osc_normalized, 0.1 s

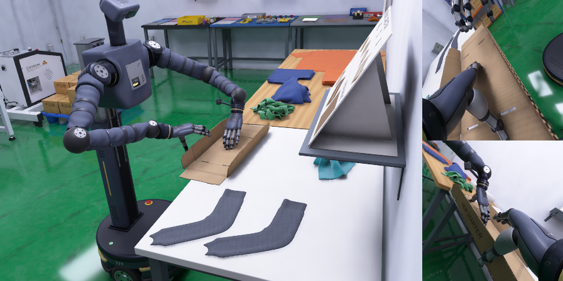R 435 -88 870, 39 36 -85, 62 58 53, 96, tips 15 -12 123, 21 104 125, 4 106 125, -13 107 121, -28 104 103. L 532 99 794, 5 4 -100, 3 100 4, 96, tips 16 37 105, 14 -137 97, 1 -149 102, -17 -139 104, -39 -123 85. Base. Camera 1114 -1431 1575, -37 82 -42, 92 38 -8

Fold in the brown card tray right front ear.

[0.003, -0.048, -0.002, -0.008, 0.007, -0.012, -0.99, 0.000, 0.000, 0.000, 0.000, 0.000, 0.000, 0.000, 0.000, 0.000, 0.000, 0.000, 0.000, 0.000, 0.000, 0.000, 0.000, 0.000, 0.000, 0.000, 0.000, 0.000, -1.00, 0.000, 0.000, 0.000, 0.000, 0.000, 0.000, 0.000, 0.000, 0.000, 0.000, 0.000, 0.000, 0.000, 0.000, 0.000, 0.000, 0.000, 0.000]
